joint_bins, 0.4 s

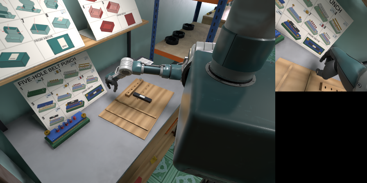R joints -4 51 -2 104 28 -62 38, 489 -406 107, 1 -1 -100, 93 -36 2, 15, tips 15 26 124, 15 68 125, 6 43 74, -10 40 66, -22 39 60. Torso joints 813. Base. Camera 141 264 736, 20 -73 -66, -96 -29 3

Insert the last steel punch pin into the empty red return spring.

79 152 170 106 173 168 97 40 128 128 128 128 128 128 128 128 128 128 128 128 128 128 128 128 128 128 128
